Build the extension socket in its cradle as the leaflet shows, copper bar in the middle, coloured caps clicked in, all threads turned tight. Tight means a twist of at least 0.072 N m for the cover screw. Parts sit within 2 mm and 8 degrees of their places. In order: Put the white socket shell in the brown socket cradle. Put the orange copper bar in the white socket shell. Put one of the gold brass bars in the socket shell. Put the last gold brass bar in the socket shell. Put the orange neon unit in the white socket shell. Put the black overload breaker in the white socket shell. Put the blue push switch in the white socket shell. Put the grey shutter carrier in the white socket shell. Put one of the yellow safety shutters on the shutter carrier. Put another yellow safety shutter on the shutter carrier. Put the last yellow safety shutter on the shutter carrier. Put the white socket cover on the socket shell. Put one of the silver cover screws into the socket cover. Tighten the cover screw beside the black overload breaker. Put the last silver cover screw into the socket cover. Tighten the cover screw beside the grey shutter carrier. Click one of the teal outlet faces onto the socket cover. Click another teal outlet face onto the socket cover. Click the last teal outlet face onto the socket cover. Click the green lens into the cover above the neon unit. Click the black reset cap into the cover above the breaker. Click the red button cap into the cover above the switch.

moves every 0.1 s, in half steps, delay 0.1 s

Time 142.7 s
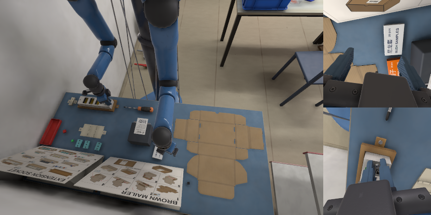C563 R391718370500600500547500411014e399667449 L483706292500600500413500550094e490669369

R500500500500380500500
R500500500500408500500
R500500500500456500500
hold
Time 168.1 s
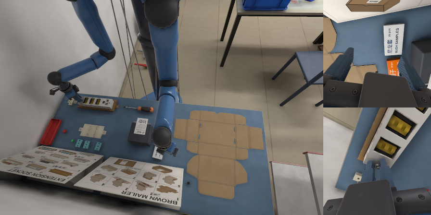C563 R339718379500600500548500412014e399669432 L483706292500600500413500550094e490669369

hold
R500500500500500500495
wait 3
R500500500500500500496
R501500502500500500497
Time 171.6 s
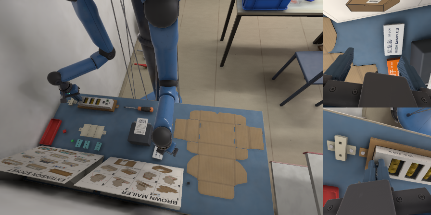C563 R339718379500600500600500503008e399669432 L483706292500600500413500550094e490669369

R502500499500610500500
R502500499500570500500
hold
hold
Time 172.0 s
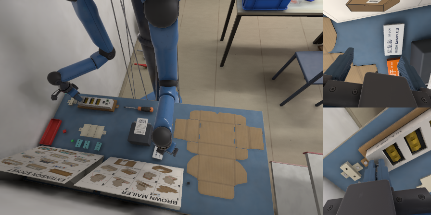C563 R339718379500600500581500442008e399669432 L483706292500600500413500550094e490669369

hold
R500500500500500500506
hold
hold
hold
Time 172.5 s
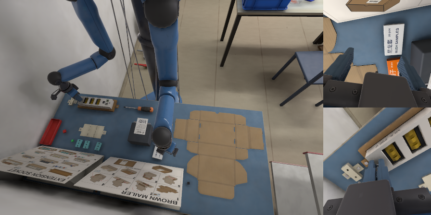C563 R339718379500600500581500442014e399669432 L483706292500600500413500550094e490669369

R500500500
hold
R500500500500474500500
R500500500500426500500
R500500500500392500500
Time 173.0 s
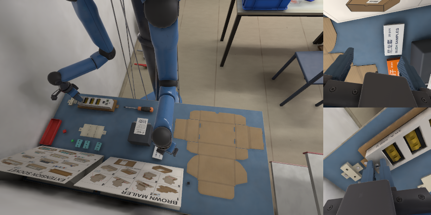C563 R339718379500600500589500455014e399669432 L483706292500600500413500550094e490669369

R501500502500382500500
R501498502500382500500
R500498500500382500500
R500500500500382500500
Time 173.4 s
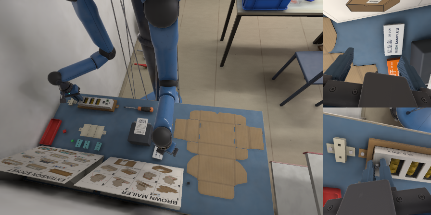C563 R339718379500600500592500540014e399669432 L483706292500600500413500550094e490669369

R500500500500380500500
R500500500500380500500
R500500500500382500500
R500500500500382500500
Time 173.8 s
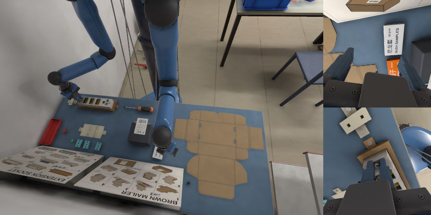C563 R339718379500600500525500597014e399669432 L483706292500600500413500550094e490669369

R500498500500380500500
R500498500500382500500
R500500500500382500500
R500500500501380502500
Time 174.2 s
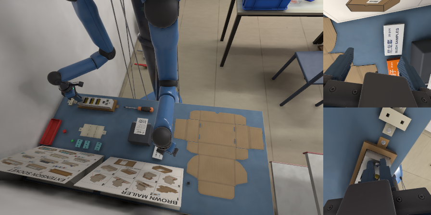C563 R339718379500600499440501580014e399669432 L483706292500600500413500550094e490669369

R500500500501382502500
R501500502500382500500
R500500500500380500500
R500500500500382500500
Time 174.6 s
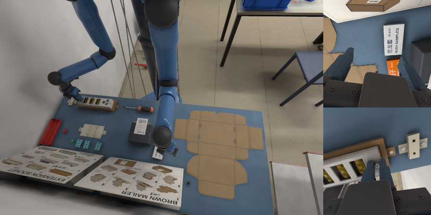C563 R339718379500600499400500503014e399669432 L483706292500600500413500550094e490669369

R500500500500382500500
R500498500500382500500
R500498500501382502500
R500500500501380502500
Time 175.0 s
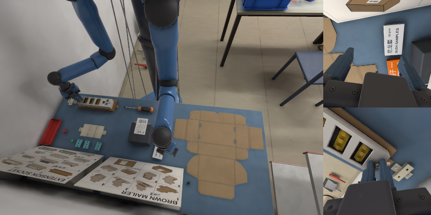C563 R339718379500600500435500424014e399669432 L483706292500600500413500550094e490669369

R501500502500380500500
R500500500500382500500
R500500500500382500500
R500500500500408500500
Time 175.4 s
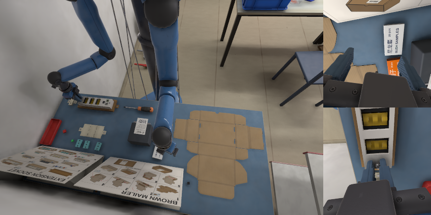C563 R339718379500600500519500402014e399669432 L483706292500600500413500550094e490669369

R500498500500456500500
hold
hold
R500500500500500500500
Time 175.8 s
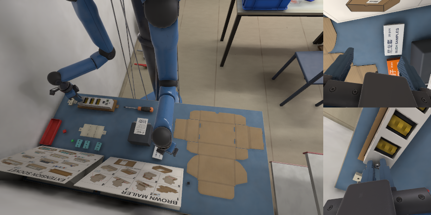C563 R339718379500600500548500412014e399669432 L483706292500600500413500550094e490669369

hold
hold
R500500500500500500495
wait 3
R501500502500500500497
hold
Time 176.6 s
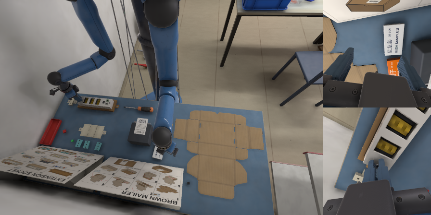C563 R339718379500600500548500412008e399669432 L483706292500600500413500550094e490669369

hold
hold
R502500499500528500500
R502500499500574500500
R500500500500606500500
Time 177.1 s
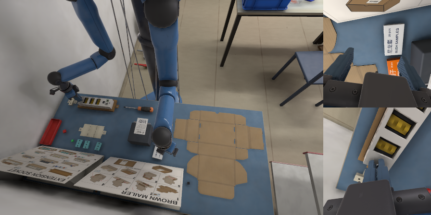C563 R339718379500600500533500406008e399669432 L483706292500600500413500550094e490669369

R500500500500618500500
R500500500500620500500
R500500500500618500500
R501500502500618500500
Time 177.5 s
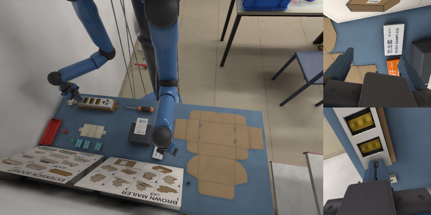C563 R339718379500600500449500414008e399669432 L483706292500600500413500550094e490669369

R501500502500620500500
R500500500500620500500
R502500499500618500500
R502500501500618500500
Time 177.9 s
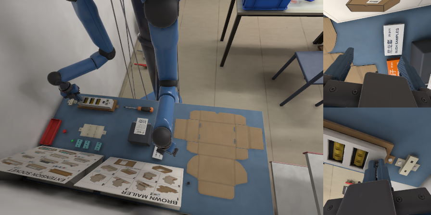C563 R339718379500600500401500487008e399669432 L483706292500600500413500550094e490669369

R502500501500618500500
R502500501500618500500
R502500501500620500500
R502500501499620498500
